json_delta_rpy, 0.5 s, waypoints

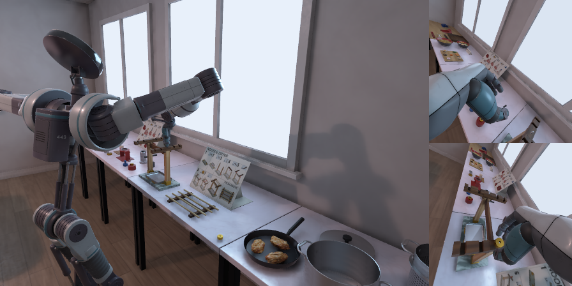R 629 5 1108, 1 0 -100, 75 66 1, 35, tips 21 30 153, 34 85 155, 9 85 154. L 616 431 1230, 58 -58 -58, -70 -71 0, 47, tips 21 -24 153, 30 -91 155, 6 -91 154. Base. Camera -675 -1155 1577, 83 50 -26, 53 -85 3

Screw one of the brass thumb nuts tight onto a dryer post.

{"right": {"position": {"x": -0.5, "y": 0.0, "z": -0.7}, "rotation": {"roll": 0.2, "pitch": 0.2, "yaw": 0.2}, "grip": 0.21, "thumb": {"thumb_x": 0.0, "thumb_y": 4.0, "thumb_z": 0.0}, "index": {"index_x": 0.0, "index_y": -7.0, "index_z": -0.5}, "middle": {"middle_x": 0.0, "middle_y": -5.6, "middle_z": 0.0}}, "left": {"position": {"x": -0.5, "y": 0.3, "z": 0.2}, "thumb": {"thumb_x": 0.0, "thumb_y": -0.1, "thumb_z": 0.0}, "middle": {"middle_x": 0.0, "middle_y": 0.1, "middle_z": 0.0}}, "base": {"forward": 0.1, "left": -0.2, "turn_left": 0.0}}
